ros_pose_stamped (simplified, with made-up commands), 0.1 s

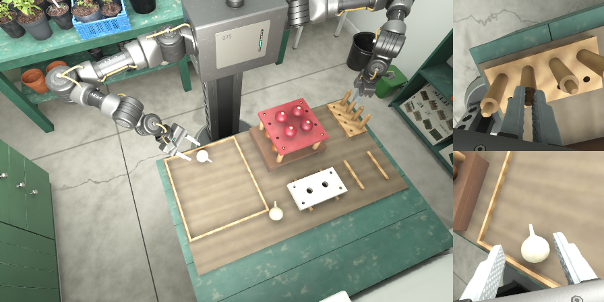R 384 -304 135, 29 58 -76, 54 -76 -37, 58. L 387 453 125, 0 0 -100, 87 -49 0, 10. Base. Camera 910 -359 1068, -45 17 -88, 36 93 0
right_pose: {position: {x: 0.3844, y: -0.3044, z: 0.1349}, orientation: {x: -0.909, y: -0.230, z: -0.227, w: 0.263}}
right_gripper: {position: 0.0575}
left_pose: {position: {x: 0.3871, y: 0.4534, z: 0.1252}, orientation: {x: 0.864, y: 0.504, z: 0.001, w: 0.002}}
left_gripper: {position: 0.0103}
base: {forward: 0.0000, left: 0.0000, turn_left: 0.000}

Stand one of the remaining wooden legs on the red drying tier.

left_pose: {position: {x: 0.3872, y: 0.4535, z: 0.1351}, orientation: {x: 0.864, y: 0.504, z: 0.001, w: 0.002}}
left_gripper: {position: 0.0005}
